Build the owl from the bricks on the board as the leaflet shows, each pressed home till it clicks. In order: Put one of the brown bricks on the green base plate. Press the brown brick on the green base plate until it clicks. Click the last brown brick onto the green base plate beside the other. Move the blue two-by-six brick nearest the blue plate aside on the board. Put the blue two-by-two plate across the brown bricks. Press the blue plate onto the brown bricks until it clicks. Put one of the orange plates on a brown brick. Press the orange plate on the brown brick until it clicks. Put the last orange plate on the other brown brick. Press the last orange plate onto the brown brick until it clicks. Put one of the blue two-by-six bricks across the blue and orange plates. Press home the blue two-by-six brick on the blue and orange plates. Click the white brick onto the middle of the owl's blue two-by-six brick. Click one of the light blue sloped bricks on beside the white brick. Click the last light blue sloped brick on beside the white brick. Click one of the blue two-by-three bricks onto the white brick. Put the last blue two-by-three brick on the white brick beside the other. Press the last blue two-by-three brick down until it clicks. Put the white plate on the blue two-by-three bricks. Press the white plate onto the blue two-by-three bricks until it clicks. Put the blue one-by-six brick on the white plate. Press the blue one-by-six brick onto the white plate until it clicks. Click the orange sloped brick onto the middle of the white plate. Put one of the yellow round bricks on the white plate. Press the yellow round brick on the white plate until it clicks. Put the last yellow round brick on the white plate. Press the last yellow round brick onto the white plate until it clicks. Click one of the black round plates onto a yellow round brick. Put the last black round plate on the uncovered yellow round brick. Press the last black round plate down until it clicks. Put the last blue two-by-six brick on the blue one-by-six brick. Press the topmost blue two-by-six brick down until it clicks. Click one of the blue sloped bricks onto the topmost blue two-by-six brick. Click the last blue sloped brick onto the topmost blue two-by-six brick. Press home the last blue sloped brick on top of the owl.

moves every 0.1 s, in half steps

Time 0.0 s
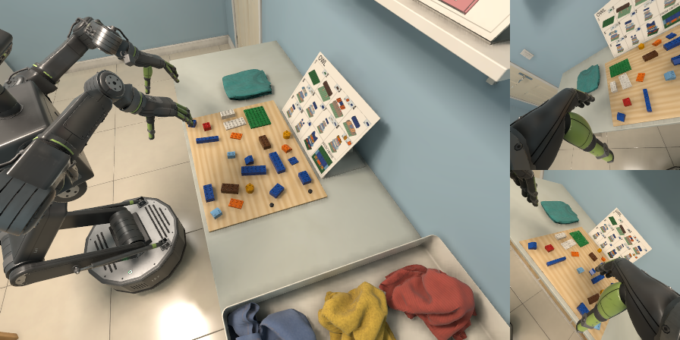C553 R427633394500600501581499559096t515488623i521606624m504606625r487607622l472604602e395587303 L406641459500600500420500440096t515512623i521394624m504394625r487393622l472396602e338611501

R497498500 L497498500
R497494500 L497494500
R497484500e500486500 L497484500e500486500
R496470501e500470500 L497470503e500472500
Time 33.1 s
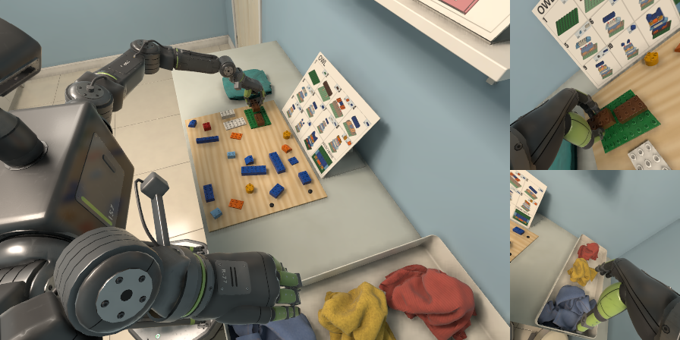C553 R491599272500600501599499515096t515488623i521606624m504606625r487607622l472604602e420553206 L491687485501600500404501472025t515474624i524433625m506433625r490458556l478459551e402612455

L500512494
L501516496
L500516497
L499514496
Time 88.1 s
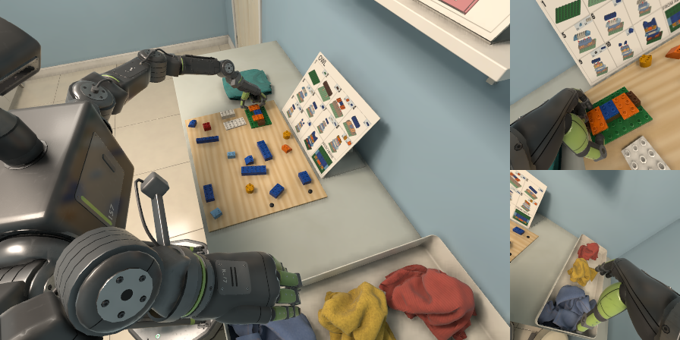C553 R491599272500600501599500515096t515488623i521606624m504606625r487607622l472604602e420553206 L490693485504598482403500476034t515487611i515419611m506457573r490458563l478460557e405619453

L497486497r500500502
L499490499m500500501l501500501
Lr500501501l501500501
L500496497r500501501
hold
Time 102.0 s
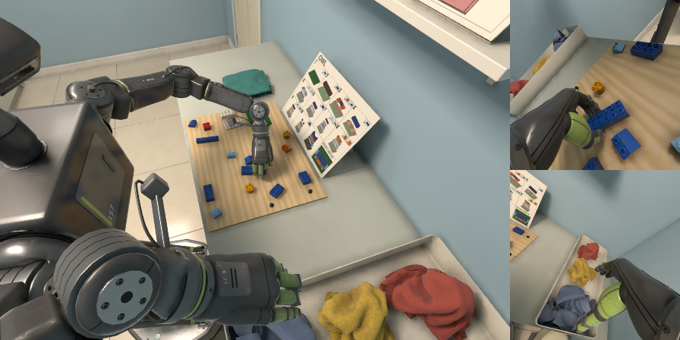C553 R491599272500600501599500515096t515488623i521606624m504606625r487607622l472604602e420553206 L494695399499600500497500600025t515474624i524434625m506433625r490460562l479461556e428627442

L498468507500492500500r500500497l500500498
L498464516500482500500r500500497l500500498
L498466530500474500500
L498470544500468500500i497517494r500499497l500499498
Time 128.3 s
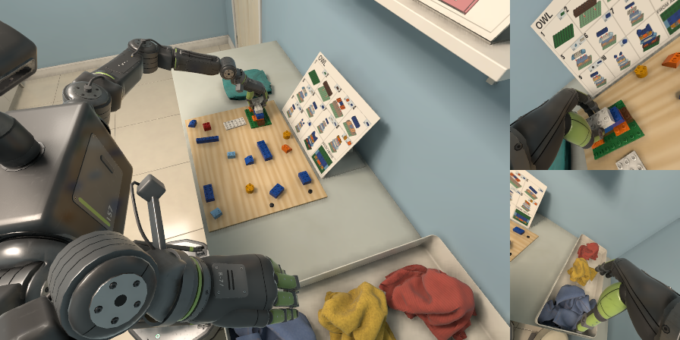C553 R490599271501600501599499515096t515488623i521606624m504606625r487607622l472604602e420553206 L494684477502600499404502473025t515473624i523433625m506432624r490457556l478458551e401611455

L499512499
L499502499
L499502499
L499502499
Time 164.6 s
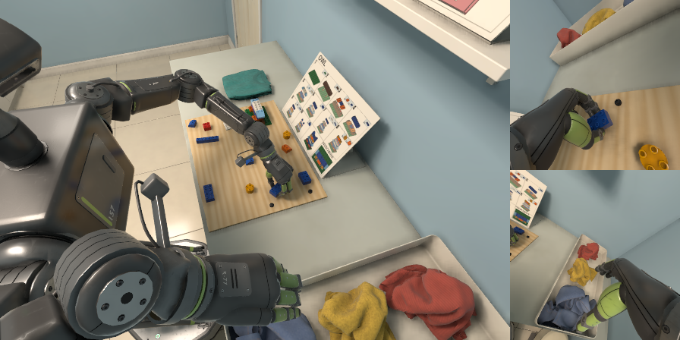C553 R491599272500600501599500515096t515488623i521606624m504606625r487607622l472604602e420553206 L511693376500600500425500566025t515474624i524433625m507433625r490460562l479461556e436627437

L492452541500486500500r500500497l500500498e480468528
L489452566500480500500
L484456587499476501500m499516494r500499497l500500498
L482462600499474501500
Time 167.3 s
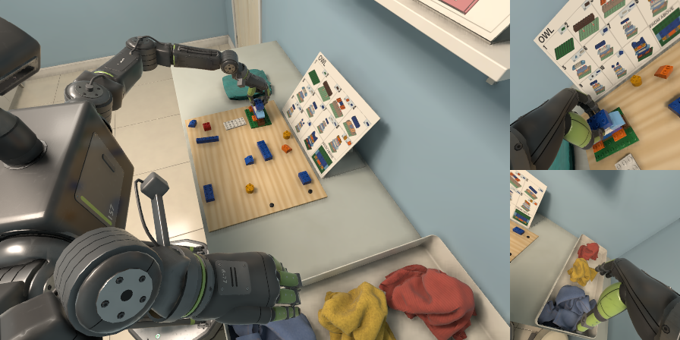C553 R491599272500600501599500515096t515488623i521606624m504606625r487607622l472604602e420552206 L496675472500600500403500474025t515474624i524433625m506433625r490458556l478458551e400609456

L499496496
hold
hold
L499500499
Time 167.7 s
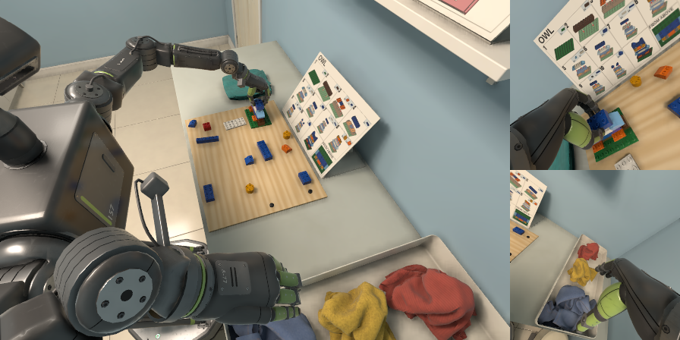C553 R491599272500600501599500515096t515488623i521606624m504606625r487607622l472604602e420552206 L496675472500600500403500474025t515474624i524433625m506433625r490458556l478458551e400609456

L497502497
L497504497501502499500
L497504497
L497504497
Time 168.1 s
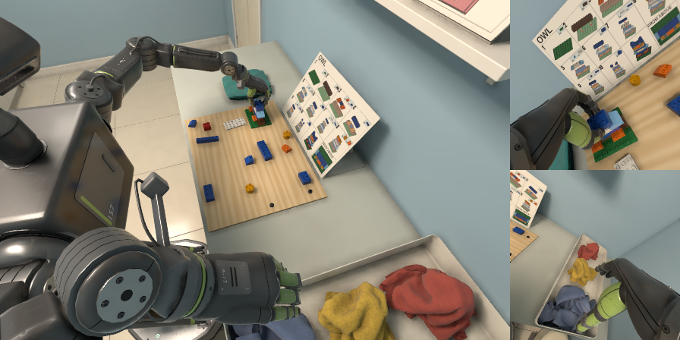C553 R491599272500600501599500515096t515488623i521606624m504606625r487607622l472604602e420552206 L496677472500600500403500475025t515474624i524433625m506433625r490458556l478458551e400609456

hold
hold
L499498499
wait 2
L499498499499498499500
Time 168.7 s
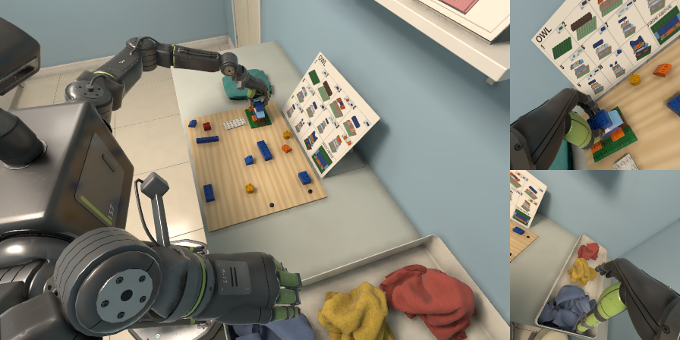C553 R491599272500600501599500515096t515488623i521606624m504606625r487607622l472604602e420552206 L496677472500600500403500475025t515474624i524433625m506433625r490458556l478458551e400609456

hold
L499500499
L499502499
L499506499
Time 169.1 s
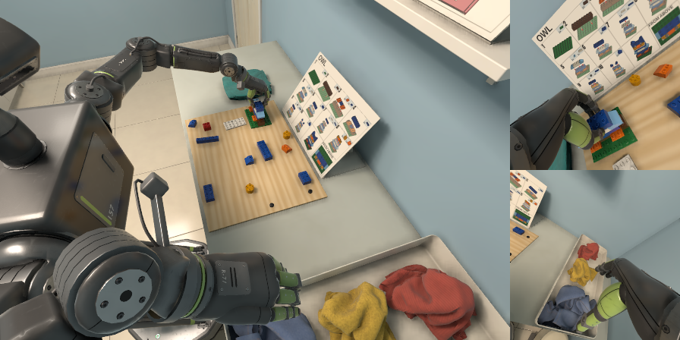C553 R491599272500600501599499515096t515488623i521606624m504606625r487607622l472604602e420552206 L496677472501600500403501474025t515474624i524433625m506433625r490458556l478458551e400610456

L499510499
L499514499
L499520499
L499524499
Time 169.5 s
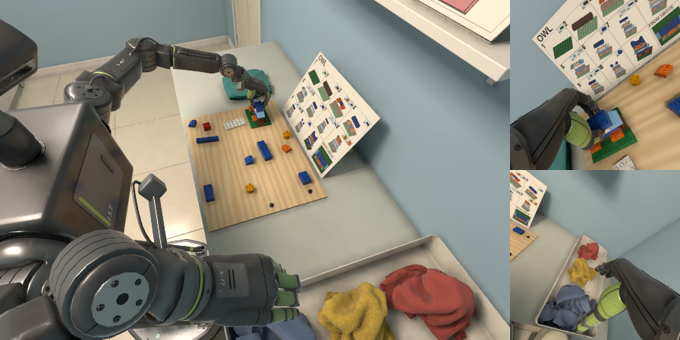C553 R490599272501600501599499515096t515488623i521606624m504606625r487607622l472604602e420552206 L496678472502600500403502474025t515474624i523434625m506434625r490458556l478458551e400610456

L499526499
L499524499
hold
L497510500
L497500500
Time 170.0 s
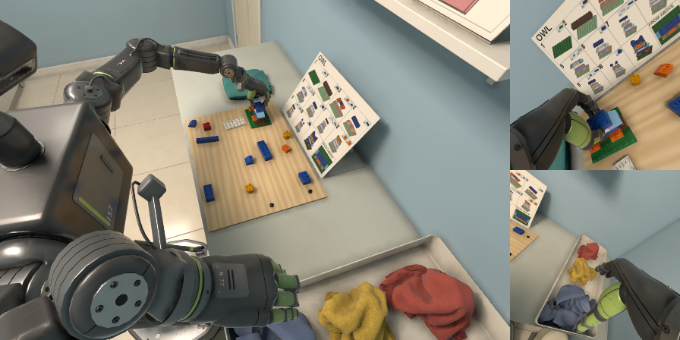C553 R490599272501600501599499515096t515488623i521606624m504606625r487607622l472604602e420552206 L496678472502600500403502474025t515474623i523434625m506434625r490458556l478458551e400610456

L499500499
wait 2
Lt503476493i499511497m500511496
Lt501492498i500504499m500504499
L499498499t500501500i500499500m500499500
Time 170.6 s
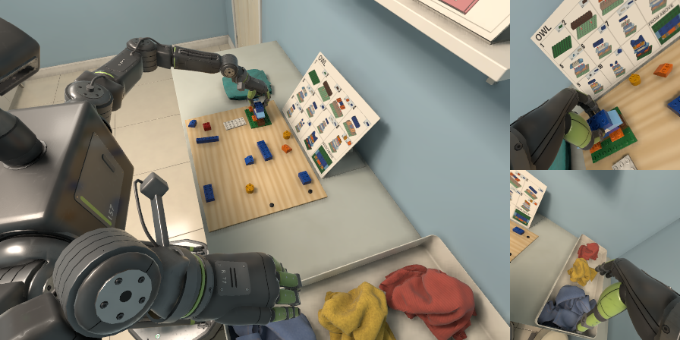C553 R491599272500600501599499515096t515488623i521606624m504606625r487607622l472604602e420552206 L496678472501600500403501474026t515475624i524434625m506433625r490458556l478458551e400610456

Lt500503500i500497500m500497500
Lt500505500i500495500m500495500
Lt500506500i500493500m500493500r500500503l501502502
Lt500504500i500495500r500501504l500501503
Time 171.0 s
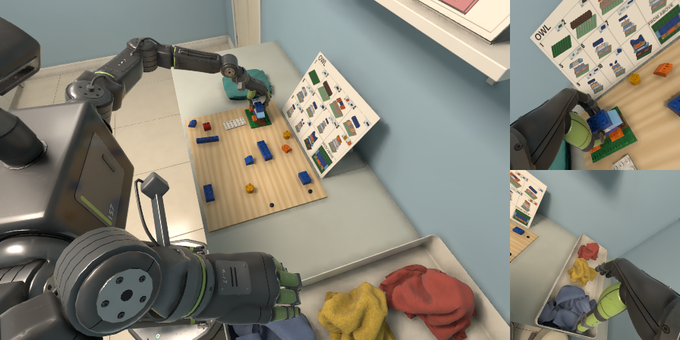C553 R491599272500600501599500515096t515488623i521606624m504606625r487607622l472604602e420552206 L496678472501600500403501474035t515479624i524429625m506429625r490458556l478458551e400610456

Lr500502507l501502506
L499494499r500500504l500500504
L499482499t500500501r500499503l500500502
L500468494r500500502l500500502
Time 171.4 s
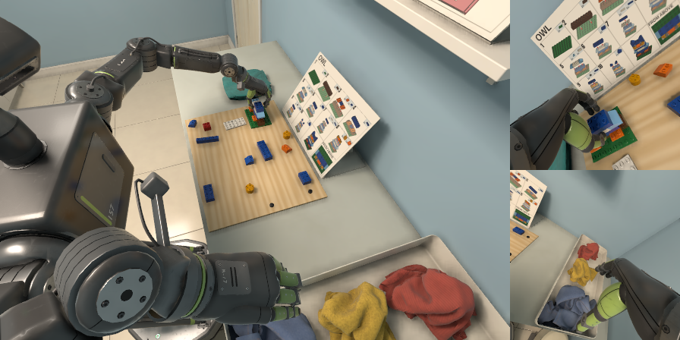C553 R491599272500600501599500515096t515488623i521606624m504606625r487607622l472604602e420552206 L496677472501600500403501474042t515482624i524425625m506425625r490458563l478460557e400610456

L510466473r500500502e504488501
L524474450e516494499
L534486426r500501501l501500501e530502496
L543496412500498500500
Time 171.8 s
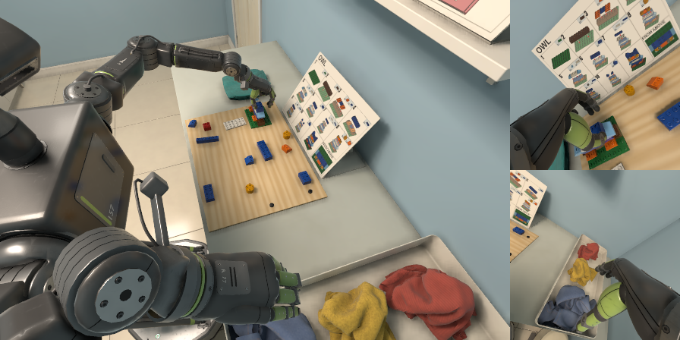C553 R491599272500600501599499515096t515488623i521606624m504606625r487607622l472604602e420553206 L501672462501600500403501474041t514482625i524425625m506425625r490459565l478460559e403609455

L546500406r500501501
L547502405500498500500
L546506406
L544508408500498500500
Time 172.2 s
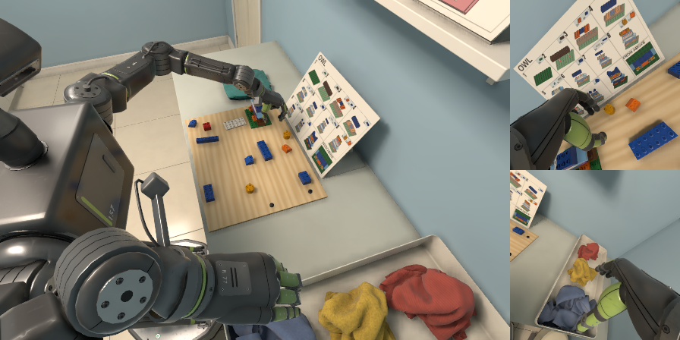C553 R491599272500600501599500515096t515488623i521606624m504606625r487607622l472604602e420553206 L510673444501600500404501473041t515482625i524425625m506425625r490460566l479460559e414613452

L543510406500496500500l500501501
L544510408
L544512408500498500500
L544514408e570518455
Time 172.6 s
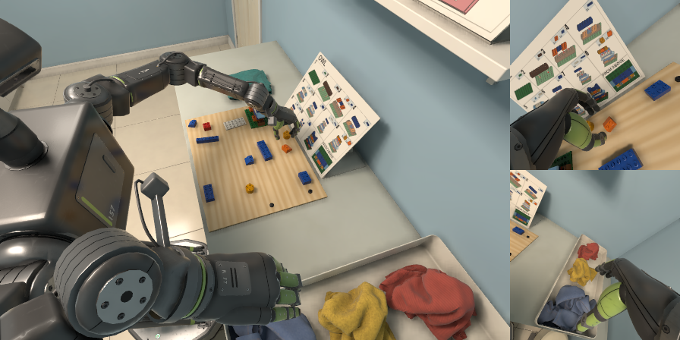C553 R491599272500600501599499515096t515488623i521606624m504606625r487607622l472604602e420553206 L522676421500600500404500471041t515482625i524425625m506425625r490460566l478461560e428618445

L544516408500498500500e569516450
L544518410e566518445
L540522415500498500500
L537522423500496500500
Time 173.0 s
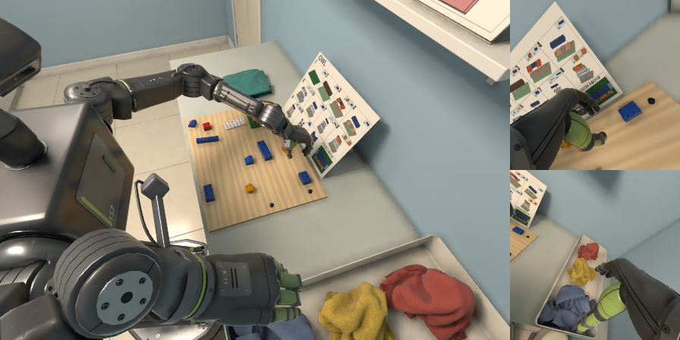C553 R491599272500600501599500515096t515488623i521606624m504606625r487607622l472604602e420553206 L532681401500600500405500469041t515482625i524425625m506425625r490460566l478461560e443622433

L530526436
L524526450
L513524468
L506518483
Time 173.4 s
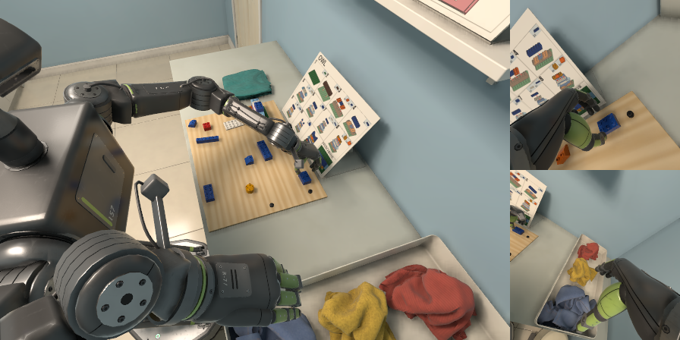C553 R491599272500600501599500515096t515488623i521606624m504606625r487607622l472604602e420553206 L538687390500600500405500468041t515482625i524425625m506425625r490460566l478461560e450626423

L502510493
hold
hold
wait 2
L497498503
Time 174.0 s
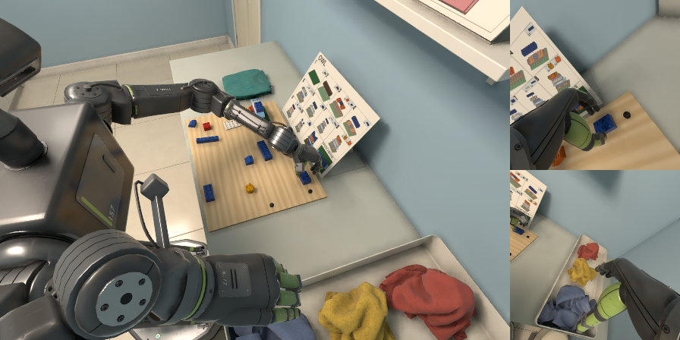C553 R491599272500600501599499515096t515488623i521606624m504606625r487607622l472604602e420553206 L538688389500600500405500468041t515482625i524425625m506425625r490460566l478461560e451627422

L499498504
L499498504
hold
hold
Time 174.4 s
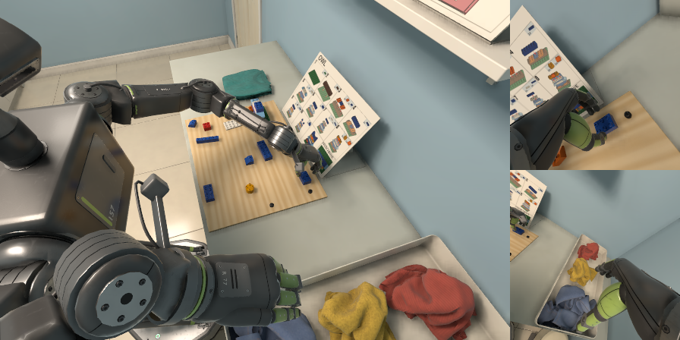C553 R491599272500600501599500515096t515488623i521606624m504606625r487607622l472604602e420553206 L538688389500600500405500468041t515482625i524425625m506425625r490460566l478461560e450627422

hold
L496510501i500499500m500499500
L496522501
L496526501
